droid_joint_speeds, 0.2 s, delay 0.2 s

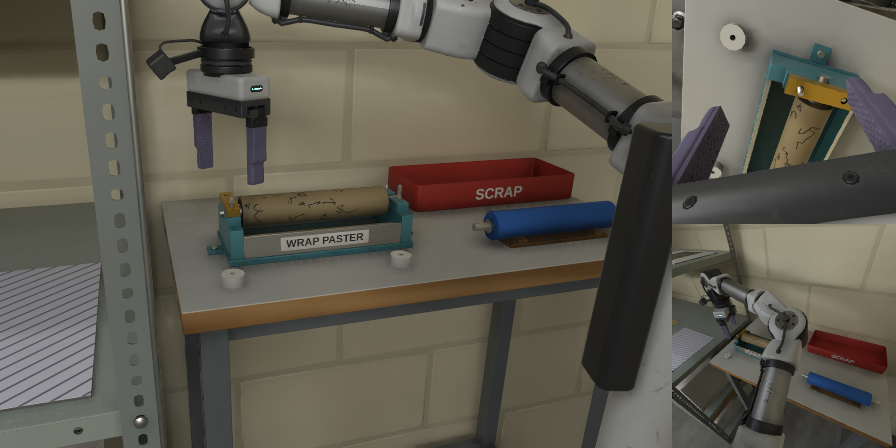R joints -18 111 -88 75 -69 96 -41, 545 497 137, -1 1 -100, 69 72 -1, 94. Torso joints 553. Camera -228 385 350, 94 -4 -35, -3 -100 3

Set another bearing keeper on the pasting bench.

[0.01, -0.12, -0.13, -0.01, -0.06, -0.15, 0.45, 0.15, 0.000]
